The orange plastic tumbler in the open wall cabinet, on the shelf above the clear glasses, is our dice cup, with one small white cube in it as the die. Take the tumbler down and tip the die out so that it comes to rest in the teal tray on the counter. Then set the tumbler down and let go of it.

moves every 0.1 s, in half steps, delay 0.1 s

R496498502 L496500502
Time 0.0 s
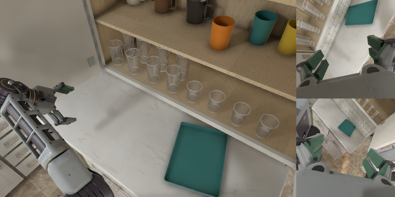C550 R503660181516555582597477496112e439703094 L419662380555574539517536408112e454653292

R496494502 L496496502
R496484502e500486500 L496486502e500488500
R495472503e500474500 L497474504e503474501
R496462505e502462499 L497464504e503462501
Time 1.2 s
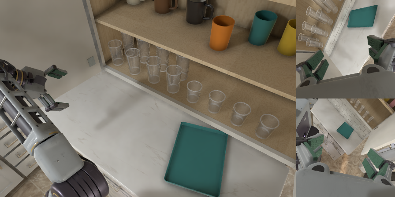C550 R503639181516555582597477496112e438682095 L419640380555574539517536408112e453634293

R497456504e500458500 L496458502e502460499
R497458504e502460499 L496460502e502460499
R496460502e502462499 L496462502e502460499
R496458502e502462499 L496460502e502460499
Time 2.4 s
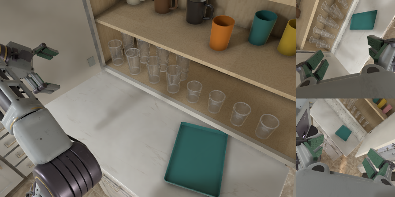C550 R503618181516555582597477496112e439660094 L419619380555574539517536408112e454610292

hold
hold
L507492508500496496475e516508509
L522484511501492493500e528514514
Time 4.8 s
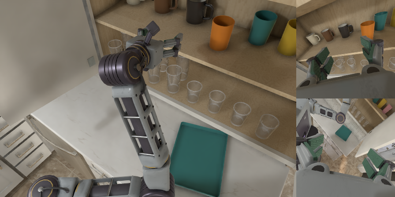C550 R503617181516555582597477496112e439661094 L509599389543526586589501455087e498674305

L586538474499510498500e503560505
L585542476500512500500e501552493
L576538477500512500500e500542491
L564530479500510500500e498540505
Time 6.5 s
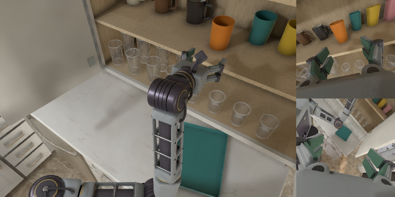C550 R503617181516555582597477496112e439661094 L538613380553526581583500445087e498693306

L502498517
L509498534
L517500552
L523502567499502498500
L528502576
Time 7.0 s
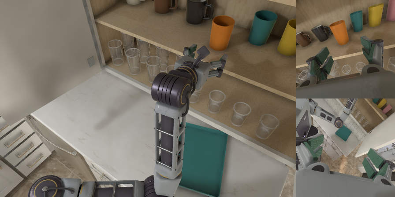C550 R503617181516554582597477496112e439661094 L541613386553526581584500445087e498692309

L527502579
L529502578500500500500e495486546
L530502575
L528502572
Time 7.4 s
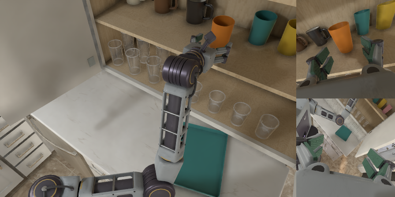C550 R503617182516555582597477496112e439661094 L548614403553526580583500445087e498688317

L527498565
L525498555
L523498547
L518498538
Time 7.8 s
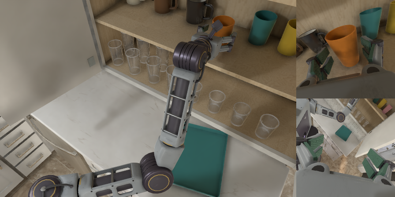C550 R503617182516555582597477496112e439661094 L555615417553527580583500445087e496684325

L513496527
L503496514
hold
hold
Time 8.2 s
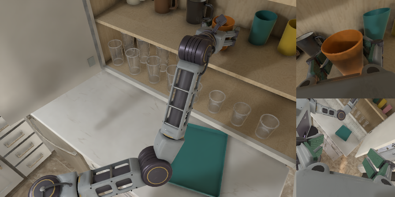C550 R503617182516555582597477496112e439661094 L559615423554526580583500445087e495681328

hold
hold
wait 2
L497498499
hold
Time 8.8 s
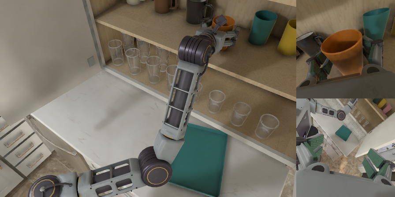C550 R503617182516555582597477496112e439661094 L559615423554526580583500444087e495681328

hold
hold
L495496503500500500465
hold
L496498502
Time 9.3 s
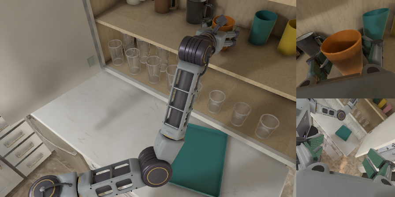C550 R503617182516555582597477496112e439661094 L559614423554526580583500444087e495681328

hold
hold
hold
hold
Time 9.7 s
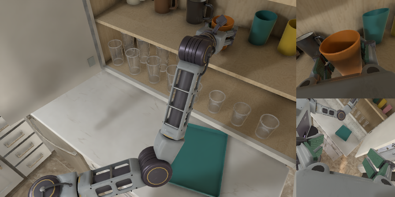C550 R503617182516555582597477496112e439661094 L559614423554526580583500444068e495681328

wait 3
L496492500
L493482499
L493476499
L495474498
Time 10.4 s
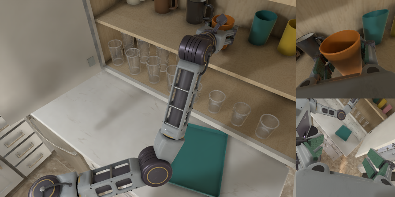C550 R503617182516555582597477496112e439661094 L559613422554526580583500444068e495680328

L495480498
L495490498
hold
hold
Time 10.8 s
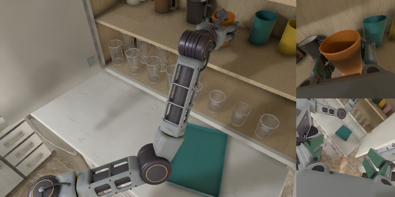C550 R503617181516555582597477496112e439661094 L558610422554526580583500444068e495677329

hold
L489496488
L477496471
L466494450e508522477
L458494432e509530470
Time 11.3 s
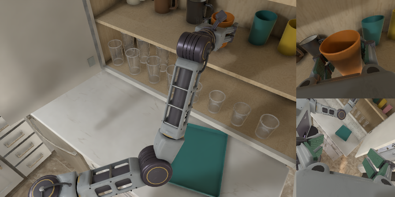C550 R503617182516555582597477496112e439661094 L556609419554526580583500444068e496678326

L451494418
L445496412
L442496411
L441496413498500501500
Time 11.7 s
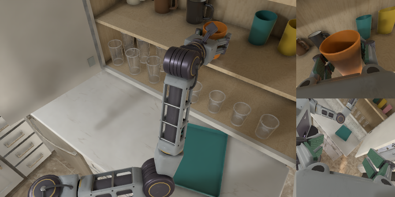C550 R503617182516555582597477496112e439661094 L546609401554525580583500444068e498685318

L438500415
L437506418498502501500e501524461
L447530424495504503500e499534464
L457556434492504507500
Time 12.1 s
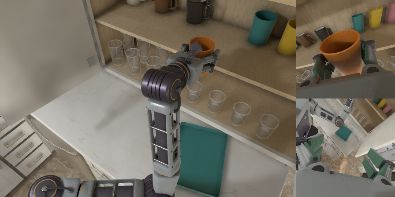C550 R503617181516555582597477496112e439661094 L534609382555525579582500443068e499690307

L478580455494502510500
L496598475492502511500
L505606488491502512500e482582496
L508606493491502512500e478584514
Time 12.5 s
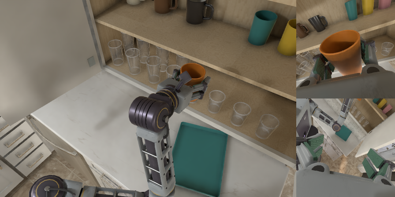C550 R503617181516555582597477496112e439661094 L529626370556531577580502441068e497703299

L507606496491502512500e473582501
L506604494491504512500e470576487
L507604492492504511500
L507604492492504511500e461572478
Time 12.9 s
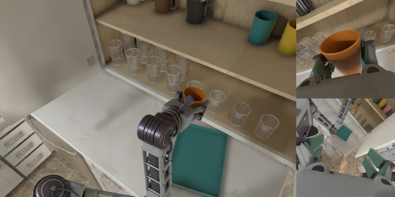C550 R503617182516555582597477496112e439660094 L531650369554541573579505439068e491722299

L510604492492502511500e456574503
L509604495493502513500e453572510
L508606498493504513500e451564493
L506604499493506513500e451556481
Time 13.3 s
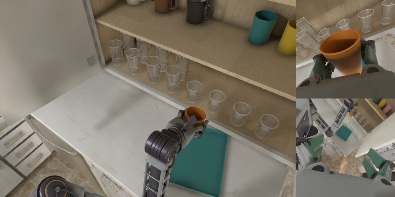C550 R503617181516554582597477496112e439661094 L533673366552549570577509437068e481738298

L502604504494504515500e449552482
L502602508497506515500e447550486
L500602513500506516500e443550497
L498602522502506517500e436556528
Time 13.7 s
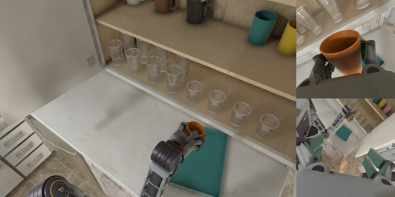C550 R503617181516555582597477496112e439661094 L535697367549556567573515434068e469751294

L496602530503508519500e434552538
L492600536505510518500e437542523
L490598540506510519500e440536515
L489594542509510520500e448528505
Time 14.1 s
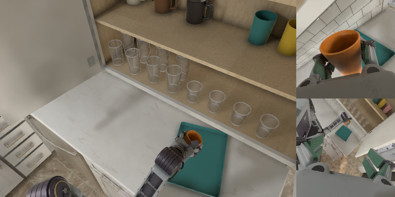C550 R503617182516555582597477496112e439660094 L535720372545561566566527430068e454762300

L488590545511512521500e450524504
L485590552512512523500
L482588555514512522500
L484586554514512522500
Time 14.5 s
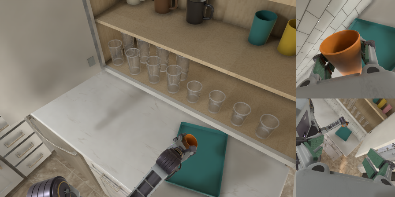C550 R503617181516554582597477496112e439661094 L532741382540562567554543428068e443768302

L485578552511512521500
L486568546511510519500
L490550533508508511500
L493528520506506506500
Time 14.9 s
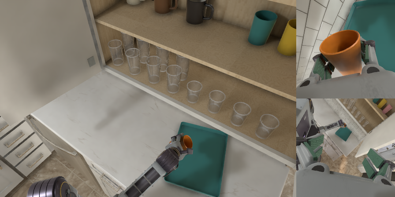C550 R503617182516555582597477496112e439661094 L530759393536562570540558429068e433771308

L495512507502502504500
L496500502501500502500e499500510
hold
hold
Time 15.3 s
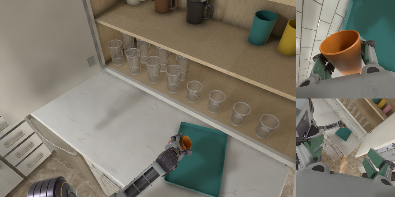C550 R503617181516555582597477496112e439661094 L529763396535561571536561430068e430772310

L498504501500500504500
L497512499501500511500
L499520498501500518500
L498526496502502524500
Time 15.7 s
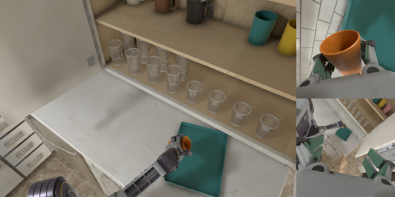C550 R503617181516555582597477496112e439661094 L529765396533562571534563430068e430771311

L499532494503502530500
L497536495505500534500
L498538496505500534500
L500538496503502535500
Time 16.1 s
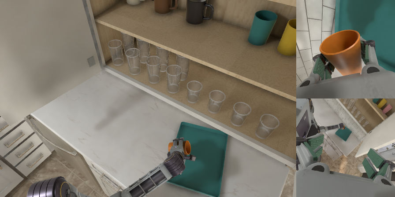C550 R503617181516555582597477496112e439661094 L529772394519566573518570431068e433771313

L499536494503502535500
L499532494505500534500
L502526495505500534500e527488520
L501520497503500535500
